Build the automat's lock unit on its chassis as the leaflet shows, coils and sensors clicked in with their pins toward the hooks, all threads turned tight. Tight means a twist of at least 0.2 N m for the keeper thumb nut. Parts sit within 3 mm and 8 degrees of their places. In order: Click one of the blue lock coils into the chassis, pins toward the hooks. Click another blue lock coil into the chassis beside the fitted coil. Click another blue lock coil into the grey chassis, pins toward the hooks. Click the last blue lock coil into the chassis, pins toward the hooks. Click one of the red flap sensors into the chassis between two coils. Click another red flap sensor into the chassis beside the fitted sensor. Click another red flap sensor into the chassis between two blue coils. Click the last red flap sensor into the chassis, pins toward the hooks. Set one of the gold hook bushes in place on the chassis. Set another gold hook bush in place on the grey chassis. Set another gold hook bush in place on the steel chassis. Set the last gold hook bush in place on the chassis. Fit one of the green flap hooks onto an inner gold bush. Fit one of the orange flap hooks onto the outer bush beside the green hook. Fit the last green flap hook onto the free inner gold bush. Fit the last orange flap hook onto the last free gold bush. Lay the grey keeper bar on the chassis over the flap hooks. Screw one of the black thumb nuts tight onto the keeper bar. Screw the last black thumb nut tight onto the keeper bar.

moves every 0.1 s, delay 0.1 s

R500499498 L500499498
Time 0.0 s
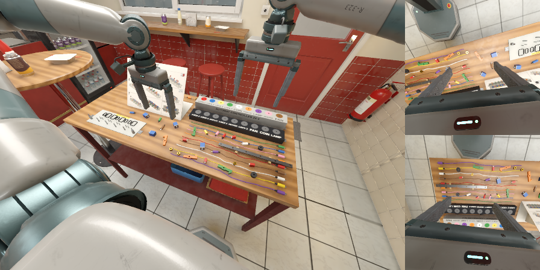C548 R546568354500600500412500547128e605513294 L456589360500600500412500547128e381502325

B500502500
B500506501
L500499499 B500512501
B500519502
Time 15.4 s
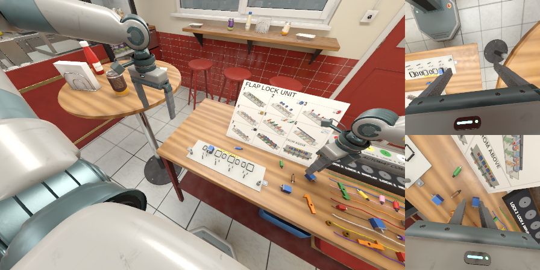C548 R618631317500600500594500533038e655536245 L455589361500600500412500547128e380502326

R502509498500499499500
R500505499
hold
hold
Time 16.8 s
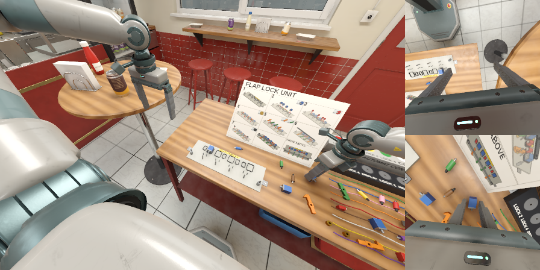C548 R619640316500600500594500534038e656541246 L455589361500600500412500547128e380502326

R500503499
hold
hold
R500499499500500500462
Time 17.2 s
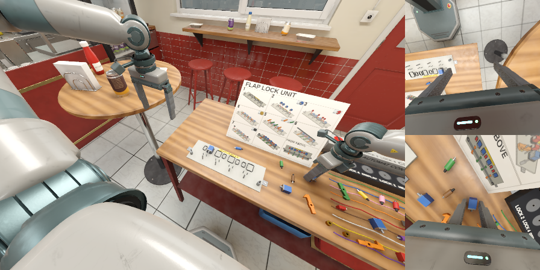C548 R619641316500600500594500534038e656541246 L455589361500600500412500547128e380502326

hold
hold
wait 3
R500490499
R498479499
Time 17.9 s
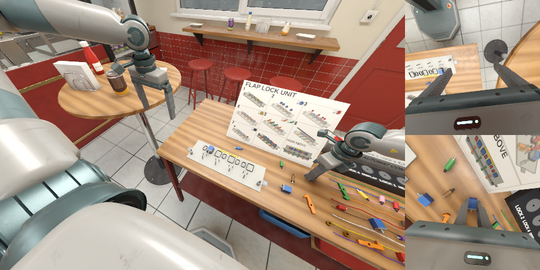C548 R619641316500600500594500534023e656541246 L455589361500600500412500547128e380502326

R489465502500503500500
R476458506500506500500e492476511
R456465513500511500500e484477528
R439476518500514500500e476482544
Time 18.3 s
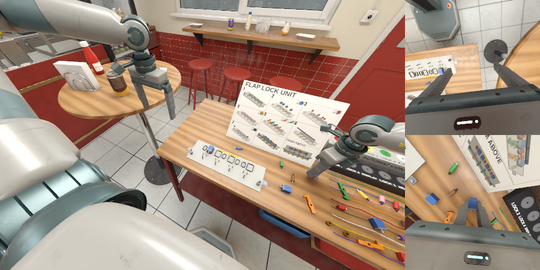C548 R613630318500600501596500529023e654534249 L455589361500600500412500547128e380502326

R427489522500517500500e470490555
R422496523500518501500e465493559
R421499523500519501500
R420499523500519501500
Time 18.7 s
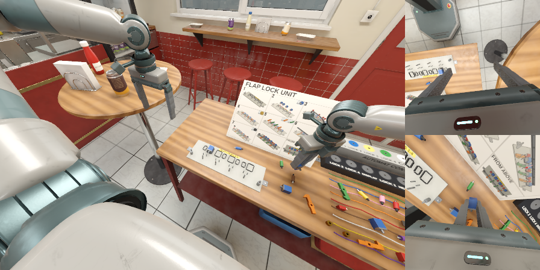C548 R593627324501600500599499512023e644531266 L455589361500600500412500547128e380502326

R420499523500519501500
R421499523501519500500e447498557
R421499523501520500500e444498554
R421499523501520500500e441499551
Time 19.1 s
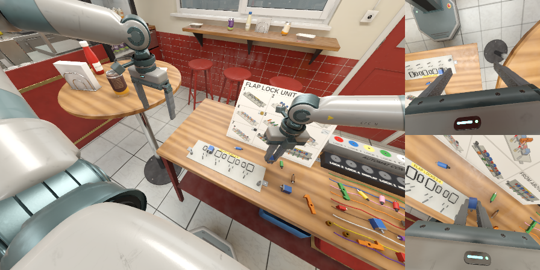C548 R568627332500600500600499492023e627530284 L455589361500600500412500547128e380502325

R421499523501520501500e439501547
R421499523500519501500
R421501523501519501500
R423504522501518501500
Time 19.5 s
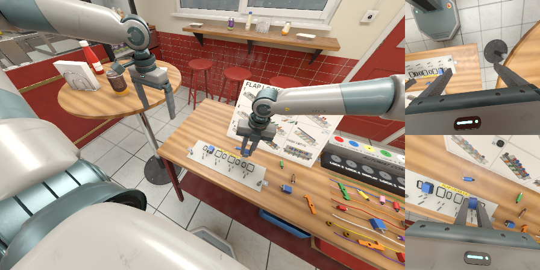C548 R540627340500600499595499468023e607530298 L456589361500600500412500547128e381502325

R436513518501515500500
R452520513501512500500
R472522507
R487520503
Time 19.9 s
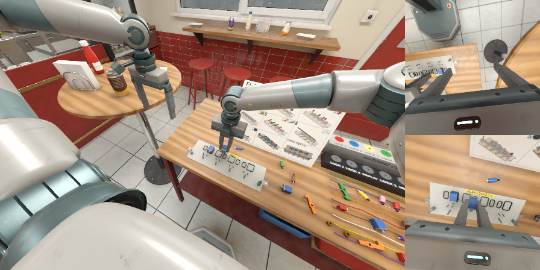C548 R522632345501600500589499454023e592535306 L456589360500600500412500547128e381501325

R496514500
R499509499
hold
hold
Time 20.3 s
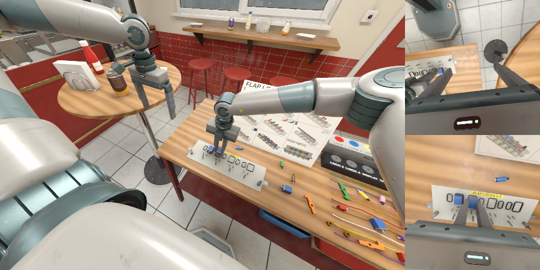C548 R521636345500600500588500453023e590537307 L456588360500600500412500547128e381501325

R500500499
hold
hold
hold
R501500499499500501500
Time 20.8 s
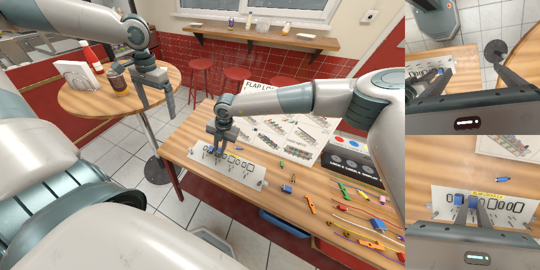C548 R521637346500600500588500453023e590538307 L456588360500600500412500547128e381501325

R500501499
R500503499
R500504498
R500505498
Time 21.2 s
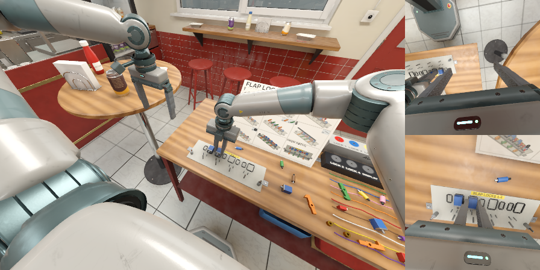C548 R521638346500600499588500453023e590539307 L456588360500600500412500547128e381501325

R501506498
R501508499
R501510499
R501513499
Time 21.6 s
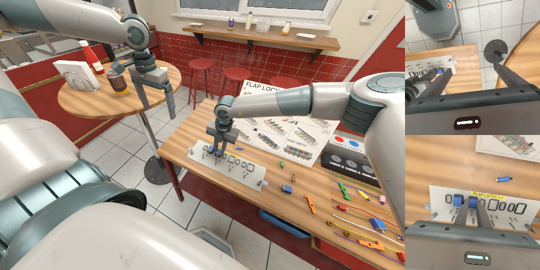C548 R521639346500600499588500453023e590540308 L456588361500600500412500547128e381502326

R501516499
R501517499
hold
R501516499
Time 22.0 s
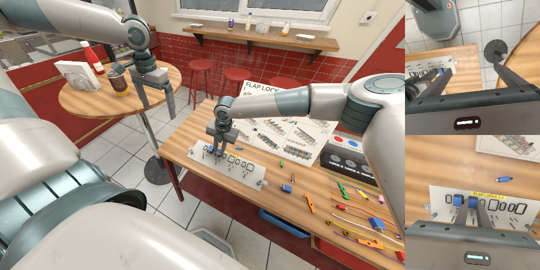C548 R521640347500600500588500453023e590541309 L456589361500600500412500547128e381502327

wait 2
R501508499
R501501499500500500510
R501499498500500500508
hold
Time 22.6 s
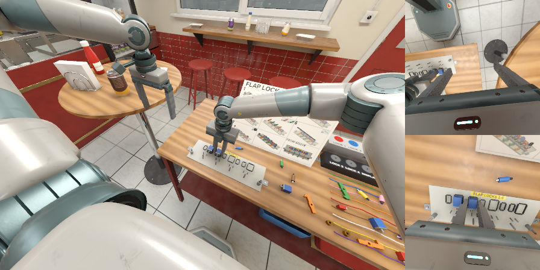C548 R521640346500600499588500453032e590540307 L456589361500600500412500547128e381501325

hold
hold
R500496498
hold
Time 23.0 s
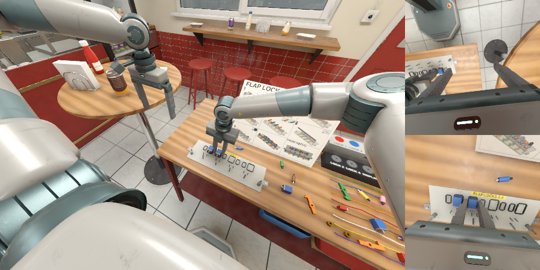C548 R521639345500600500588500453031e590540307 L456588360500600500412500547128e381501325

hold
hold
hold
hold
R501488498500500500507
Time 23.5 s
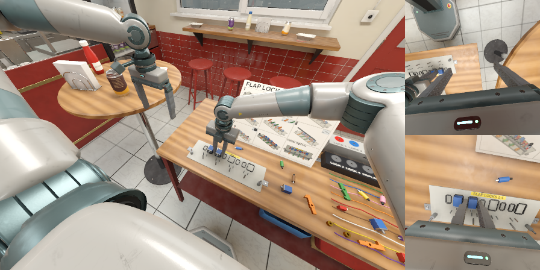C548 R521639345500600500588500453031e590540307 L456588360500600500412500547128e381501325

R504478496500497500500
R520470486501486500500
R538470474501473500500e540476480
R557478461500460500500
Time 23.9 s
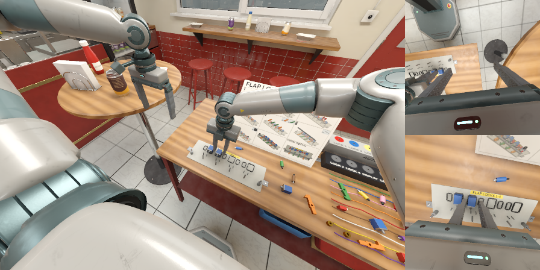C548 R526632342500600500593500464038e596534304 L456589360500600500412500547128e381501325

R568486454500453500500
R573494450499448500500
R575497449499447500500
R575499449499446499500e569499446
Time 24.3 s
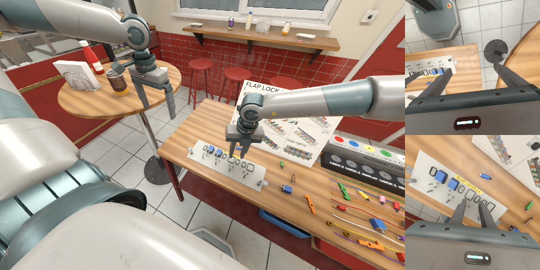C548 R544629331500600501600500509038e618531292 L456589360500600500412500547128e381502325

R575499448500446499500e564496441
R574499448500446499500
R573499449499447500500
R568502453499451500500
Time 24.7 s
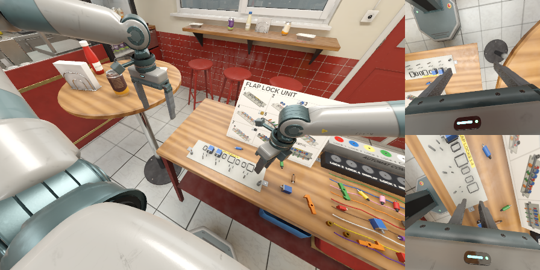C548 R568628315500600501578499563038e639530272 L456589361500600500412500547128e380502325

R559507459499458499500
R541512471499470499500e526508460
R523515483499482499500
R509513493
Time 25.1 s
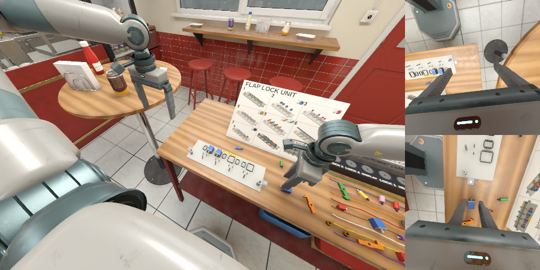C548 R585631304500600500544500590038e649533257 L455588361500600500412500547128e380502326

R503510497
hold
hold
hold
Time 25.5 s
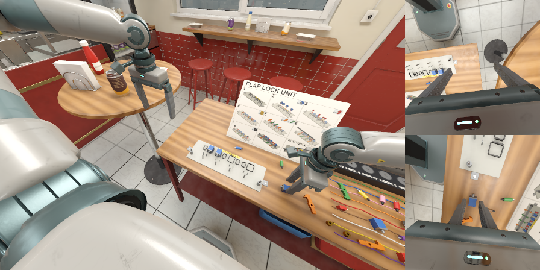C548 R587634303500600500539500592038e650534256 L455588361500600500412500547128e380502325

hold
hold
R501507498
R501514498501499500500
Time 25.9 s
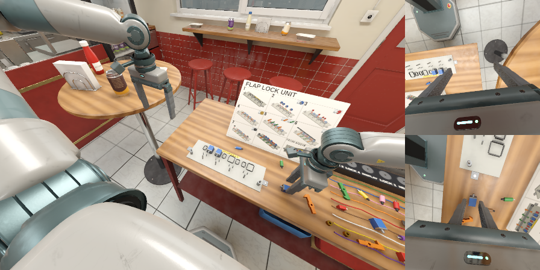C548 R587635303500600500539500592038e650534256 L455588361500600500412500547128e380502326

R502518497
R501517498
R501512498
R500508499
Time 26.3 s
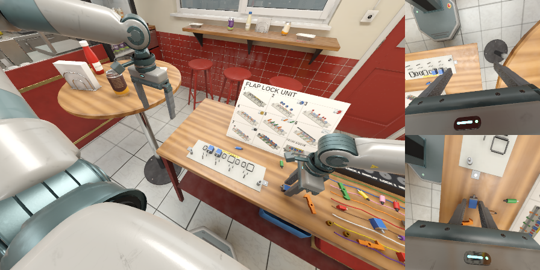C548 R587640302500600500539500592038e650538257 L455588361500600500412500547128e380502326

hold
hold
hold
R500499499500500500462
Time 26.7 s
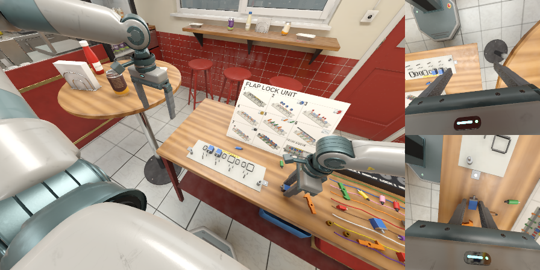C548 R587641302500600500539499592038e650539257 L455588361500600500412500547128e380502326

hold
hold
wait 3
R500489499
R499478500500499500500e499484498
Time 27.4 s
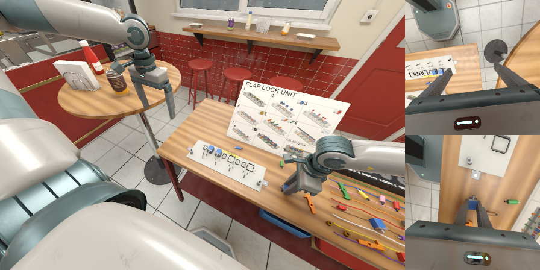C548 R587640302500600500539500592023e650539257 L455588361500600500412500547128e380502326

R490464506500491500500e493474505
R478458514500482500500
R461465526500468500500
R448478535500458500500
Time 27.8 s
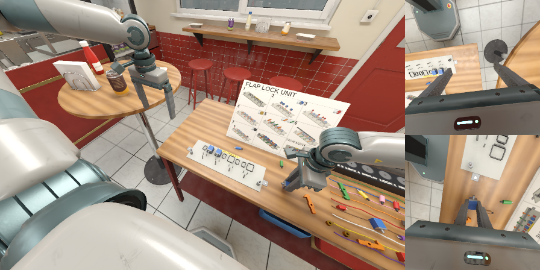C548 R582629306500600500524499597023e647530261 L455588361500600500412500547128e380502326

R440490541500451500500e454497562
R436496544500448500500e451501562
R436498544500447500500e448504559
R436499543500447501500e445507555
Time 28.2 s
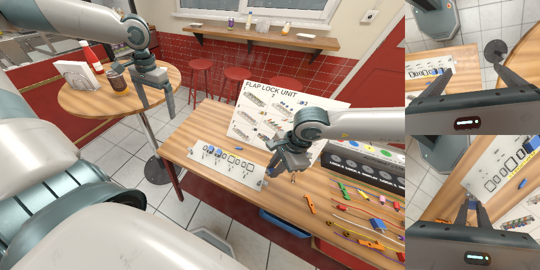C548 R563627319501600500470501595023e631530280 L455589361500600500412500547128e380502325

R436500543500447501500
R437503542501448501500
R445512537501454501500
R456520529501463501500
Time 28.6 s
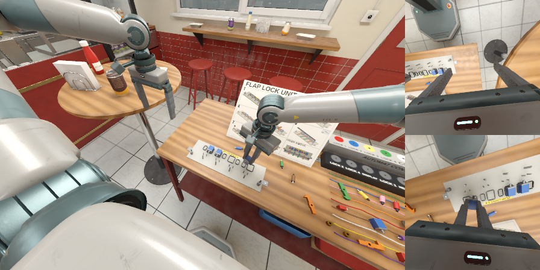C548 R543628333500600499423501564023e614534295 L456589361500600500412500547128e381502325

R473523518501476500500
R486521509
R496515502
R500510500
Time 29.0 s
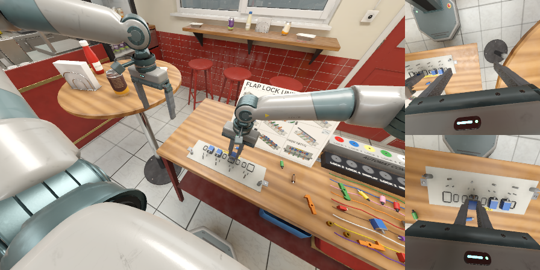C548 R536635338500600500412500547023e607540300 L456589360500600500412500547128e381501325

hold
R500502499
hold
hold
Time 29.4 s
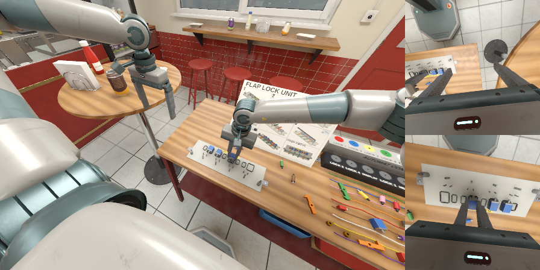C548 R536637338500600500412500547023e607541300 L456589360500600500412500547128e381502325

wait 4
R501500499
R501501498
R501503498
R500504498
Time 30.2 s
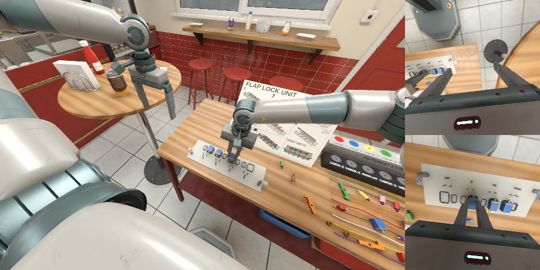C548 R536637338500600500412500547023e607541300 L456589361500600500412500547128e381502325

R500505499
R500506499
R500508499
R500511499
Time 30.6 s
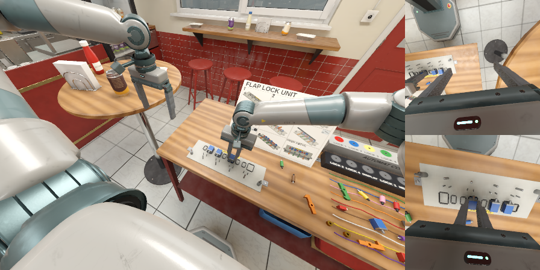C548 R536639338500600500412500547023e607543301 L456589361500600500412500547128e381502325

R501512498e497506502
R501516498
R501516498
hold
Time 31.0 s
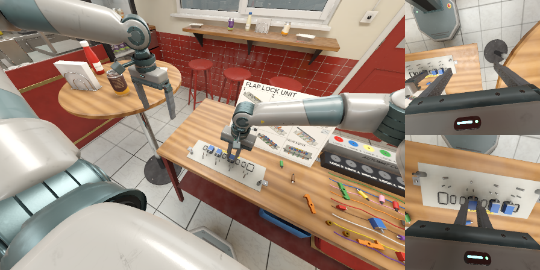C548 R536639339500600501412500547023e606542302 L456588361500600500412500547128e381502326

hold
R501508498
R501501498500500500510
R501499498500500500508
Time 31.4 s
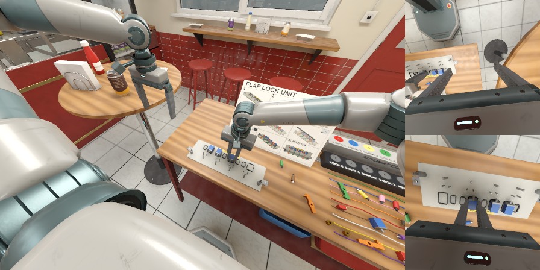C548 R536640338500600500412500547033e606542301 L456588361500600500412500547128e381502326

hold
R500496499
hold
hold
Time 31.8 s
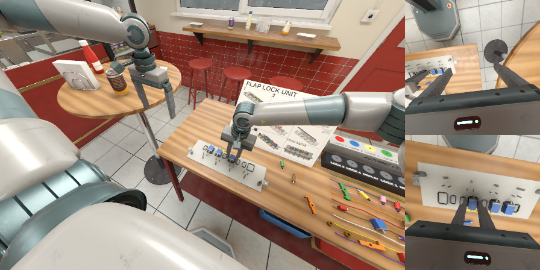C548 R536639338500600501412500547031e606542301 L456588360500600500412500547128e381501325

hold
hold
hold
hold
R501488498500500500507
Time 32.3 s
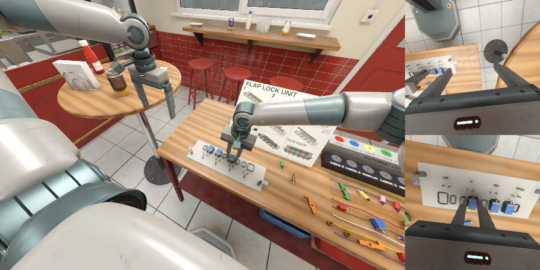C548 R536639338500600500412500547031e606542301 L456588361500600500412500547128e381501325

R504478496
R521469488500498500500
R540470476500497500500
R560477466500495500500
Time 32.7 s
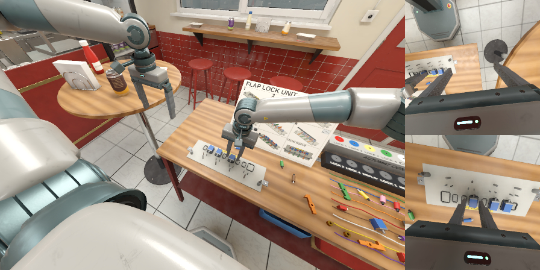C548 R539633336500600501411500546038e612537297 L456588360500600500412500547128e381501325

R571487459500494500500e561487452
R576494456500494500500e564491444
R577498455500494500500e562494439
R577499454499494500500e559498434
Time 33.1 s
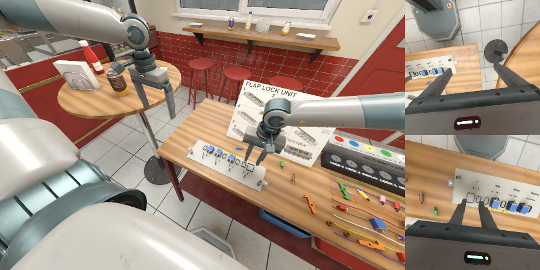C548 R563629323500600501408499540038e632533281 L456589361500600500412500547128e380502326

R578499454499494500500e555499429
R578498454499493499500
R578499454499493499500
R578499454500493499500
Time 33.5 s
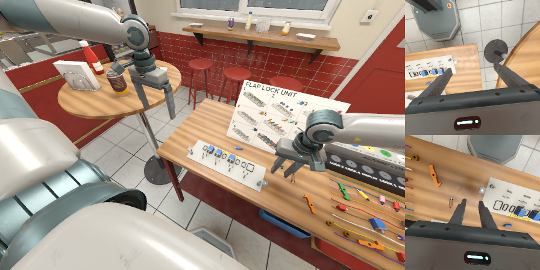C548 R588629310500600501406499533038e650533257 L455589361500600500412500547128e380502326

R578499454499494500500e536506414
R578499454500494500500e529507413
R578499454499494500500e522507415
R578499455499494499500e517510416
